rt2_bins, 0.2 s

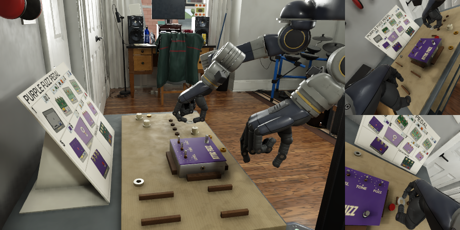R 475 -92 90, -2 0 -100, 95 -31 -2, 9, tips 18 30 107, 18 63 108, 6 45 63, -10 42 56, -22 42 51. L 397 225 131, 2 -1 -100, -91 42 -2, 28, tips 15 -17 124, 15 -76 125, 6 -43 74, -10 -40 66, -21 -39 59. Base. Camera 669 680 405, -17 -93 -34, -99 17 1

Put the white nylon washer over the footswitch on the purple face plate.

0 115 160 128 128 129 161 255 128 128 128 128 128 128 128 128 128 128 128 128 128 128 128 128 128 128 128 128 128 182 128 128 128 128 128 128 128 128 128 128 128 128 128 128 128 128 128 128
